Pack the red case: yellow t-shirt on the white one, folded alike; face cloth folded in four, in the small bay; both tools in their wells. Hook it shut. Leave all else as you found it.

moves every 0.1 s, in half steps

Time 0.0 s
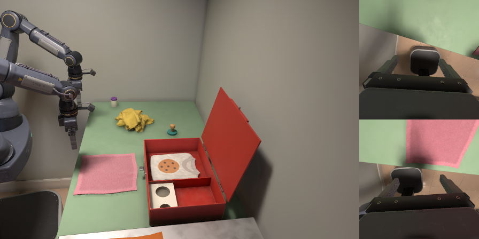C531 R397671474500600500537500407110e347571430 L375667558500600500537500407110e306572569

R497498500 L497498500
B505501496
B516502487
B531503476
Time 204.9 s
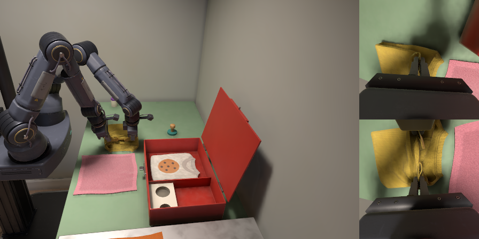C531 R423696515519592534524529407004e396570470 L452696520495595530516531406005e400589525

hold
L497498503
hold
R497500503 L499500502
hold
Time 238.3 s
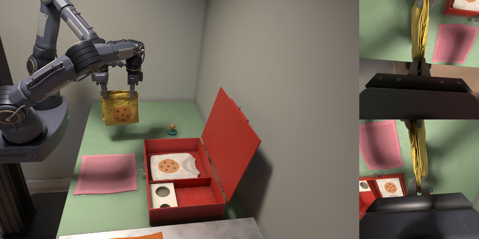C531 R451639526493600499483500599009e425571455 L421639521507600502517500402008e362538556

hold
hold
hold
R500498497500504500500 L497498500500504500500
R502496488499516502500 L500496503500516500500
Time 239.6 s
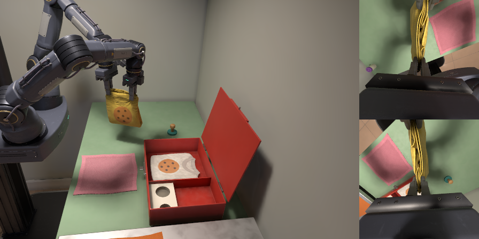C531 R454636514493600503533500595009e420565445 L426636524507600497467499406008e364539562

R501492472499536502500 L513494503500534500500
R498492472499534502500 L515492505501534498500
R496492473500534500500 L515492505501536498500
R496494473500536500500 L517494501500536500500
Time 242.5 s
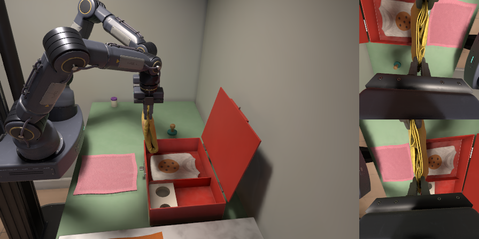C531 R479635469498600507599500517009e430552409 L474635498501600493401500483008e408547542

B533461500
B527468500
B519477500
B510488500
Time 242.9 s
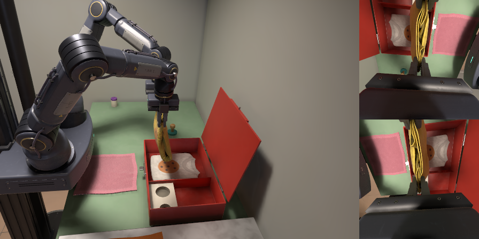C531 R491635459498600507599501517009e444552397 L486635488501600494401500483008e422547530

hold
hold
hold
R501500498500502500500
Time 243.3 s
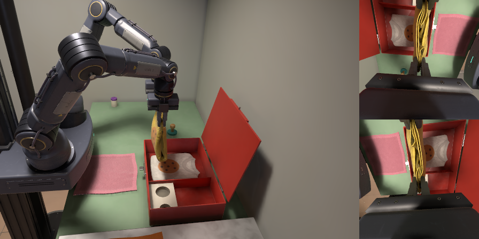C531 R491635459499600507599500517009e445552396 L486635488502600493401501483008e423547529

hold
hold
R497498500
hold
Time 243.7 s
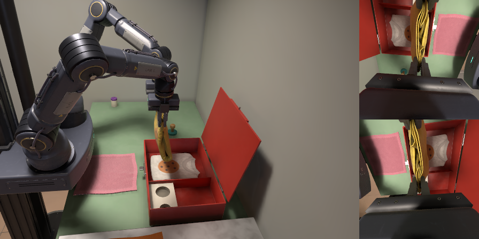C531 R492635458499600507599500517009e445552396 L486635488502600493401500483008e423547529

hold
hold
hold
hold
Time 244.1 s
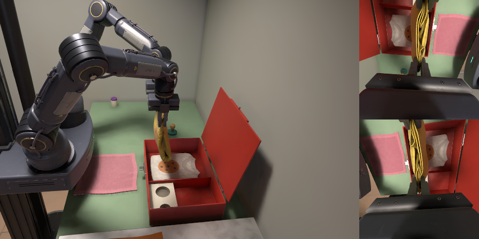C531 R492635458499600507599500517009e445552396 L487635488502600493401500483008e423547529

hold
hold
hold
hold
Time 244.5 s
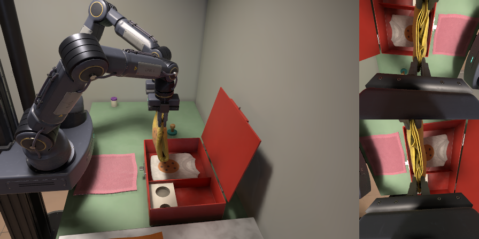C531 R492635458499600507599500517009e445552396 L487635488502600493401500483008e423547529

hold
hold
hold
hold
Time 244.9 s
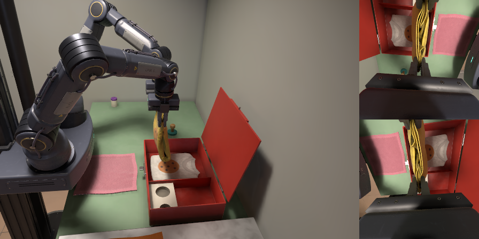C531 R492635458499600507599500517009e445552396 L487635488502600493401500483008e423547529

hold
hold
hold
hold
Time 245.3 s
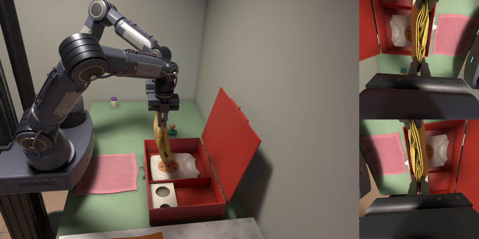C531 R492635458499600507599500517009e445552396 L487635488502600493401500483008e423547529

hold
hold
hold
hold
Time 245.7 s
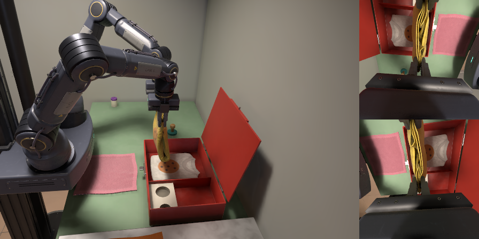C531 R492635458499600507599500517009e445552396 L487635488502600493401500483008e423547529

hold
hold
hold
hold
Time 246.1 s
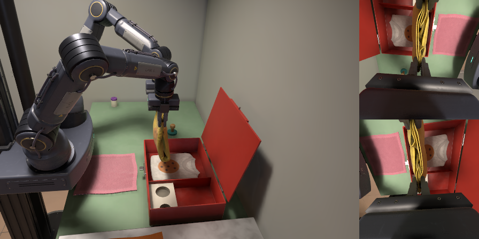C531 R492635458499600507599500517009e445552396 L487635488502600493401500483008e423547529

hold
hold
hold
hold
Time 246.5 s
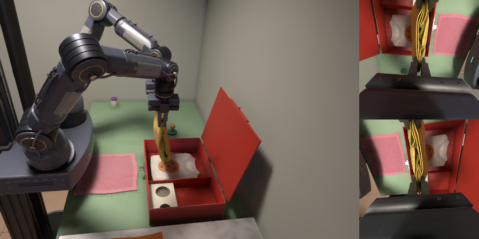C531 R492635458499600507599500517009e445552396 L487635488502600493401500483008e423547529

hold
hold
hold
hold
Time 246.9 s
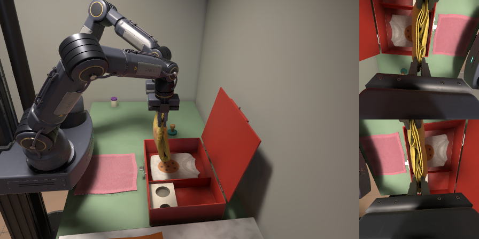C531 R492635458499600507599500517009e445552396 L487635488502600493401500483008e423547529

hold
hold
hold
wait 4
R497510500498500509500 L497510500498500509500
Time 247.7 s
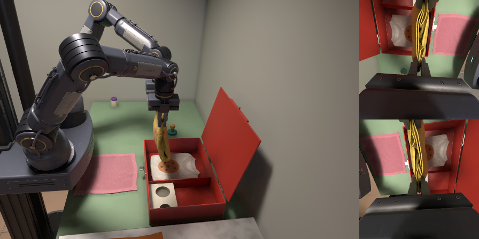C531 R492635458499600507599500517009e445552396 L487635488502600493401500483008e423547529

R499522502497500519500 L499522502497502519500
R502528501497498521500 L500528503497502521500
R500528500496498520500 L499528502495502522500
R497526500496500520500 L496526502495502522500
